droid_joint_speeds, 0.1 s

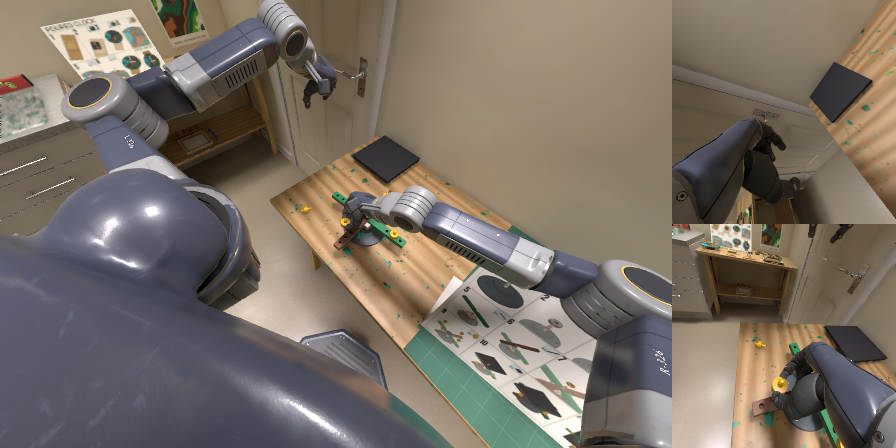R joints 2 73 -94 86 60 -44 54, 390 207 154, -28 28 -92, 71 70 0, 9, tips 15 31 124, 15 65 125, 7 45 63, -10 43 56, -22 42 51. L joints 69 95 -80 84 72 -62 -4, 583 438 335, 12 40 -91, -96 27 -1, 30, tips 15 -16 124, 15 -77 125, 6 -44 74, -10 -40 66, -21 -39 60. Torso joints 629. Base. Head 34 57. Camera 92 41 677, 44 30 -84, 56 -83 0

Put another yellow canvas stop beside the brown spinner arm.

[0.00, -0.11, -0.05, -0.09, -0.08, 0.09, -0.04, 1.00, 0.000, 0.000, 0.000, 0.000, 0.000, 0.000, 0.000, 0.000, 0.000, 0.000, 0.000, 0.000, 0.000, 0.000, 0.000, 0.00, 0.00, 0.00, 0.00, 0.00, 0.00, 0.00, 0.69, 0.000, 0.000, 0.000, 0.000, 0.000, 0.000, 0.000, 0.000, 0.000, 0.000, 0.000, 0.000, 0.000, 0.000, 0.000, 0.000, 0.000, 0.000, 0.00, 0.00, 0.00]
